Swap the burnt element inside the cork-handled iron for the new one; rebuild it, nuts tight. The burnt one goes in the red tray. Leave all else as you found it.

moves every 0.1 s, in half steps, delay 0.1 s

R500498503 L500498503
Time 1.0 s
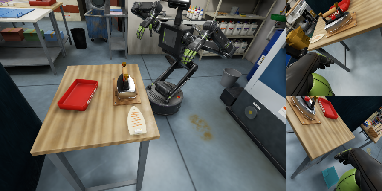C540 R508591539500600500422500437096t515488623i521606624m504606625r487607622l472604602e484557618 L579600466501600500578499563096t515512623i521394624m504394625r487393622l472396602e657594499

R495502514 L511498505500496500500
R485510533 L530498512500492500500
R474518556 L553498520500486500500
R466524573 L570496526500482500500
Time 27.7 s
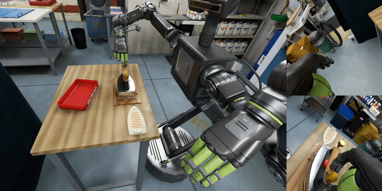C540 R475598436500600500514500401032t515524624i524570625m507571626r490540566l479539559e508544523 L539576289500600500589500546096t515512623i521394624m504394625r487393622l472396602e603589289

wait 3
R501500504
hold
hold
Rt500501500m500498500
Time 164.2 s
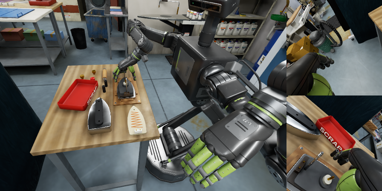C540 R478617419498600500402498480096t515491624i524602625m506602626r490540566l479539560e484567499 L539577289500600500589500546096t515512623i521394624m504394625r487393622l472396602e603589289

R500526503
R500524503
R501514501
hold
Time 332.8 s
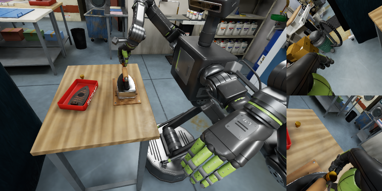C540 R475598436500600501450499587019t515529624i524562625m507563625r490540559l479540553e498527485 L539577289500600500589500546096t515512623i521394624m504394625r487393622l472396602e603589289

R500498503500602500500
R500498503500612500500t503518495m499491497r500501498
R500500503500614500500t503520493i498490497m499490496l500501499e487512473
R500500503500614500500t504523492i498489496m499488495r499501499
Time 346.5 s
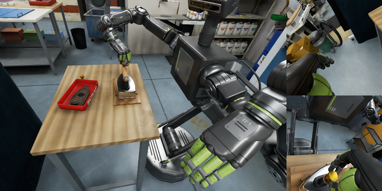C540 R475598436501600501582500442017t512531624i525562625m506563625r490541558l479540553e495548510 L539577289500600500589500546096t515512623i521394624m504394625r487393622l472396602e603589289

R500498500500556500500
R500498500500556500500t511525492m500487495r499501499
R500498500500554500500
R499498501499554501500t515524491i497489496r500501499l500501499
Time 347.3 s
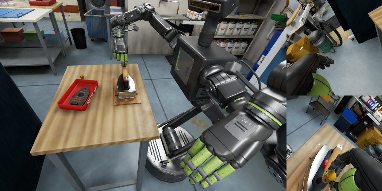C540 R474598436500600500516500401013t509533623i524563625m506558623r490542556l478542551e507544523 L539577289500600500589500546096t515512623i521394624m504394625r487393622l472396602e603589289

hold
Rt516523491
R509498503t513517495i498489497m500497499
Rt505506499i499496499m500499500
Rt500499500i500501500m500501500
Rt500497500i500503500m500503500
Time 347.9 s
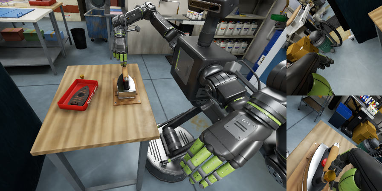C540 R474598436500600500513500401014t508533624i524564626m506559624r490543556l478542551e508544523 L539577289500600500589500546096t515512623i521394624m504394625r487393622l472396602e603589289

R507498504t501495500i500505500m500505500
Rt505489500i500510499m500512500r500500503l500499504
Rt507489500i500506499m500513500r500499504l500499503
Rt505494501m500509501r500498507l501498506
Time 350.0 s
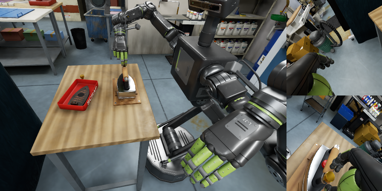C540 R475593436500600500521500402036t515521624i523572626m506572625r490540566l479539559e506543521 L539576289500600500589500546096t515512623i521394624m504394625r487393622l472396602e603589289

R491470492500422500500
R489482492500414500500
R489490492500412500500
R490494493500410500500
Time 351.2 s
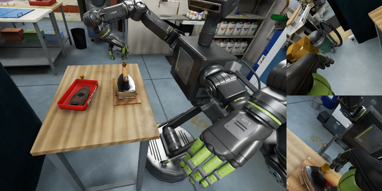C540 R467588431501600500589499545036t515521624i523572626m506572625r490540566l479539559e494531470 L539577288500600500589500546096t515512623i521394624m504394625r487393622l472396602e603589289

R468514505499412501500e513488460
R462518508500410500500e503500483
R456518511500410500500e499502496
R451524511500410500500e497502509
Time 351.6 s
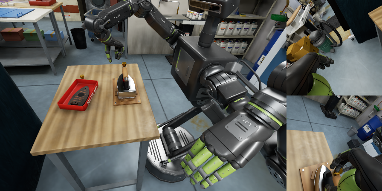C540 R459591432500600501542499591036t515521624i523572626m506572625r490540566l479539559e495529465 L539576289500600500589500546096t515512623i521394624m504394625r487393622l472396602e603589289

R444528512500410500500e495504520
R434534517499410501500e488512536
R425540522497410500500e480526556
R421542524497412500500e480530564
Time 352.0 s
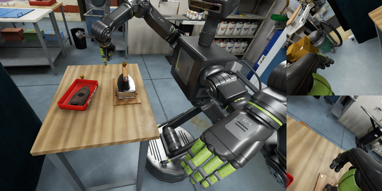C540 R446598434500600501477499597036t515521624i523572626m506572625r490540566l479539559e493532473 L539577288500600500589500546096t515512623i521394624m504394625r487393622l472396602e603589289

R420542523499412501500e481538571
R420542523499410501500e483548578
R421542524497410500500
R421542524497410500500
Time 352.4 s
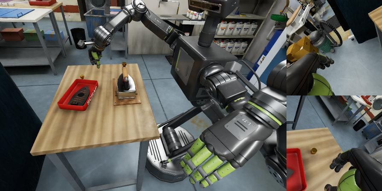C540 R428607439501600501422500562036t515521624i523572626m506572625r490540566l479539559e489542488 L539577289500600500589500546096t515512623i521394624m504394625r487393622l472396602e603589289

R421542524497410503500
R424540524497416503500
R428538522497422500500
R441530518496434501500
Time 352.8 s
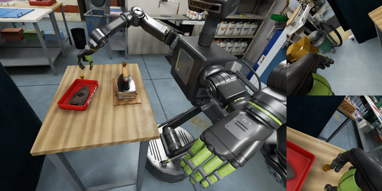C540 R411616443501600502400501502036t515521624i523572626m506572625r490540566l479539559e487553498 L539576289500600500589500546096t515512623i521394624m504394625r487393622l472396602e603589289

R454522516496450501500
R472512512496470501500
R490504507497488503500
hold
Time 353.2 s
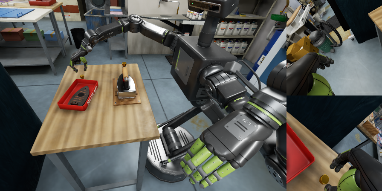C540 R403620445501600500405501470036t515521624i523572626m506572625r490540566l479539559e486561500 L539577289500600500589500546096t515512623i521394624m504394625r487393622l472396602e603589289

hold
hold
hold
hold
R503498500
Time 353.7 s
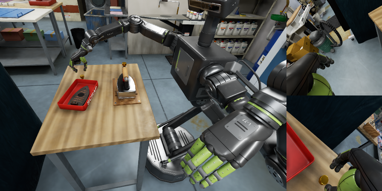C540 R403620445500600500405500470036t515521624i523572626m506572625r490540566l479539559e486561500 L539577289500600500589500546096t515512623i521394624m504394625r487393622l472396602e603589289

hold
hold
R501520504
R503540506
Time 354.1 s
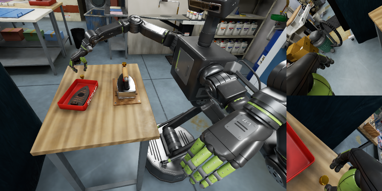C540 R403622445500600500405500470036t515521624i523572626m506572625r490540566l479539559e486561500 L539577288500600500589500546096t515512623i521394624m504394625r487393622l472396602e603589289

R503546506500500497500
R501534504
R501524501
R501514501
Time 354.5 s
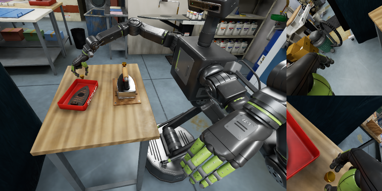C540 R403630446501600500405501470036t515521624i523572626m506572625r490540566l479539559e485565500 L539577289500600500589500546096t515512623i521394624m504394625r487393622l472396602e603589289

R501508501
hold
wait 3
R503496503
hold
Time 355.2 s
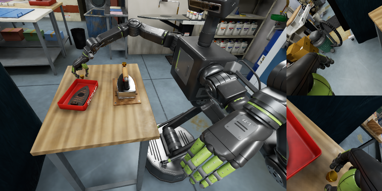C540 R403631446501600500405501470036t515521624i523572626m506572625r490540566l479539559e484566500 L539577289500600500589500546096t515512623i521394624m504394625r487393622l472396602e603589289

hold
hold
Rt500511500i500487499m500488500
hold
R501496501t500511500i500493500m500489500
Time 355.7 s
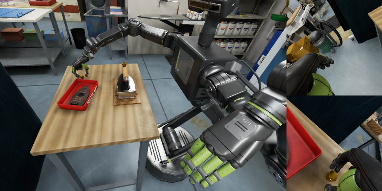C540 R403631446501600500405501470024t515526624i523565626m506566626r490540566l479539559e485565500 L539577289500600500589500546096t515512623i521394624m504394625r487393622l472396602e603589289

Rt500501500i500499500m500499500
Rt501506498i500497499m500498498r500500499l500500499
Rt501512496i499494498m500495497r500500497l500500497
Rt501515495i499493497m500493496
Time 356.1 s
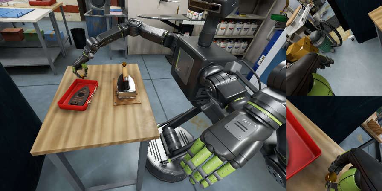C540 R403631446501600500405501470020t515528625i524562626m506563626r490540565l479539559e485565500 L539577289500600500589500546096t515512623i521394624m504394625r487393622l472396602e603589289

Rr500500497l501500497
Rt501514496i499492498m499492497r500500497
Rl501501498
Rr500500497l500500498
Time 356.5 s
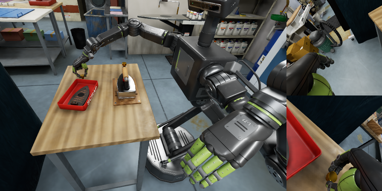C540 R403631446501600500405501470019t515529624i524562625m506563625r490540561l479539555e485565500 L539577289500600500589500546096t515512623i521394624m504394625r487393622l472396602e603589289

hold
Rr500501497l500500498
R500494503
R500488503
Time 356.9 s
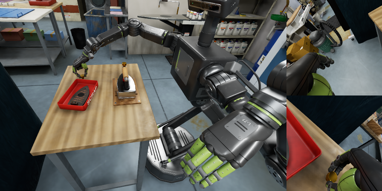C540 R403631446501600500405501470018t515529624i524562626m506563625r491541558l479540553e485565500 L539577289500600500589500546096t515512623i521394624m504394625r487393622l472396602e603589289

R501480501t501515496r499501499l500501499e504482499
R503472503e504482501
R501474501
R503486503r500501499l500501499
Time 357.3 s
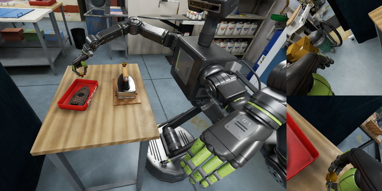C540 R403626446501600500405501470018t515529624i524562626m506563625r490541557l478541552e485563500 L539577288500600500589500546096t515512623i521394624m504394625r487393622l472396602e603589289

hold
hold
R500498503
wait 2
R507468498499498501500
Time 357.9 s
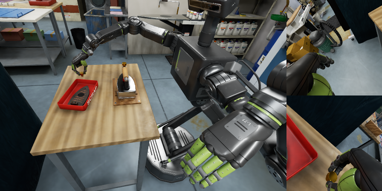C540 R403626446501600500405501470018t515529624i524562626m506563625r490542556l478542551e485563500 L539577289500600500589500546096t515512623i521394624m504394625r487393622l472396602e603589289

R515438495499496501500
R539426482500490500500
R563434469500482500500
R577444460500478500500
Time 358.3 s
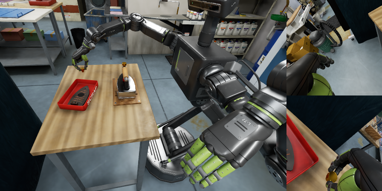C540 R411613442500600500407500463018t515529624i524562626m506563625r490542556l478542551e489556504 L539577289500600500589500546096t515512623i521394624m504394625r487393622l472396602e603589289

R584456459500476500500
R588462455500476500500e522470518
R588462455500476500500e520470514
R588462455500474500500e517476511
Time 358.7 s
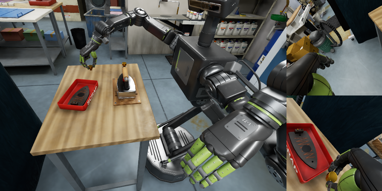C540 R429604432499600501415500447018t515529624i524562626m506563625r490542556l478542551e493550509 L539577289500600500589500546096t515512623i521394624m504394625r487393622l472396602e603589289

R590462456500474500500e514478508
R590464456500476497500
R588462455500476497500
R587464456500474500500
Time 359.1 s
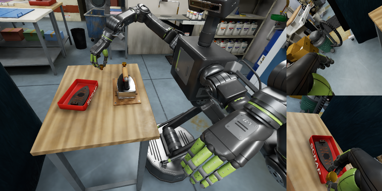C540 R449596422499600501427500432018t515529624i524562626m506563625r490542556l478542551e496545510 L539577289500600500589500546096t515512623i521394624m504394625r487393622l472396602e603589289

R588462455500474500500
R588462455499476499500e508472486
R587464456499476499500
R588474455500474500500i498492497r500501500
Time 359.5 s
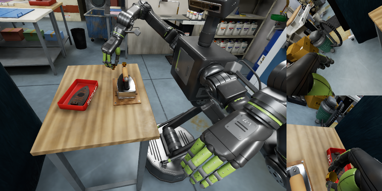C540 R468589412499600501441500419018t515529624i524562626m506563625r490542556l478542551e498539507 L539577288500600500589500546096t515512623i521394624m504394625r487393622l472396602e603589289

R584486456500476500500
R563516469499482499500
R535540484499490499500e491502486
R514534494
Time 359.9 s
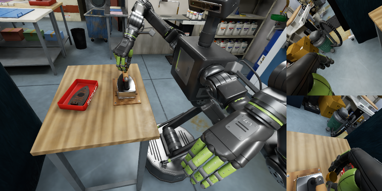C540 R482592404499600501452500412018t515529624i524561625m506563625r490543556l478542551e497538503 L539577288500600500589500546096t515512623i521394624m504394625r487393622l472396602e603589289

R503512500500498500500
hold
hold
hold
hold
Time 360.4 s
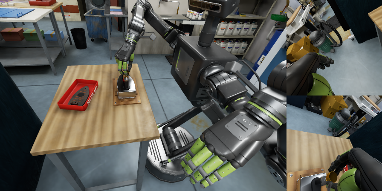C540 R482593404499600501453500412018t515529624i524561625m506563625r490543556l478542551e496538503 L539577289500600500589500546096t515512623i521394624m504394625r487393622l472396602e603589289

hold
R497498503
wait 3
R501504501499500499500
R501510501
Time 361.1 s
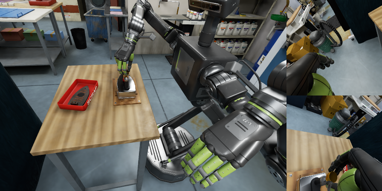C540 R482593404499600501453500412018t515529624i524561625m506563625r490543556l478542551e496538503 L539577289500600500589500546096t515512623i521394624m504394625r487393622l472396602e603589289

R500510503500502497500
R500508503
R499510501t500514496m501493498
R501512501
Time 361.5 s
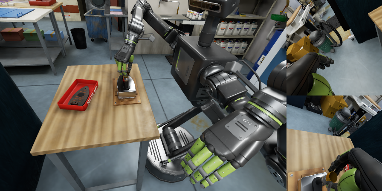C540 R482596404500600501452501412018t515529624i524561625m506563625r490543556l478542551e495539502 L539577289500600500589500546096t515512623i521394624m504394625r487393622l472396602e603589289

hold
R500500503
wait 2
R501500504499506501500t502517495i498491497m499491496
R500500506499518501500
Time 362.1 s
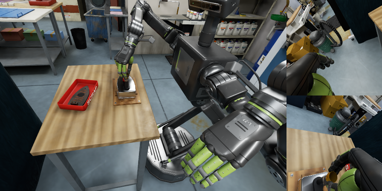C540 R482597404500600500452500412018t514529624i524561625m507563626r490543556l478542551e495539502 L539577289500600500589500546096t515512623i521394624m504394625r487393622l472396602e603589289

R500500506500534500500
R500500506500552500500i499490497
R501500504500574500500e517444445
R501500504501590499500
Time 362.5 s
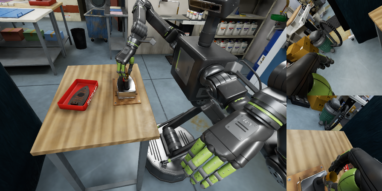C540 R482597404500600500428500431018t515530624i524562625m506563626r490543556l478542551e498532496 L539577288500600500589500546096t515512623i521394624m504394625r487393622l472396602e603589289

R500500503501604499500e524436398
R500500503500612500500
R501500504501614501500e526458378
R501500504503614500500
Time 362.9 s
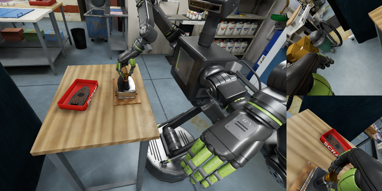C540 R482597404500600499400500502018t515530624i524562625m506563626r490543556l478542551e503520474 L539577288500600500589500546096t515512623i521394624m504394625r487393622l472396602e603589289

R501500504501616499500
R501500504500614500500e513506404
R501500501500614500500e483536425
R501500501500614500500e443578453
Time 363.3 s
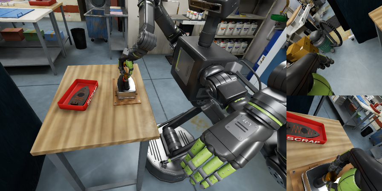C540 R482597404499600500437499577018t515529624i524562625m506563625r490543556l478542551e503523454 L539577288500600500589500546096t515512623i521394624m504394625r487393622l472396602e603589289

R501500501499612499500e430594474
R501502504499614499500
R503502503500616500500
R501500501500616500500
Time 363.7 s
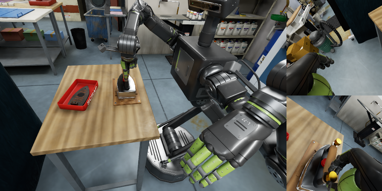C540 R482597404500600500517500599018t515529624i524561625m506563625r490543556l478542551e493536450 L539577289500600500589500546096t515512623i521394624m504394625r487393622l472396602e603589289

R501502501499614499500
R500502503497614500500
R500502503499616501500
R500502503499616501500
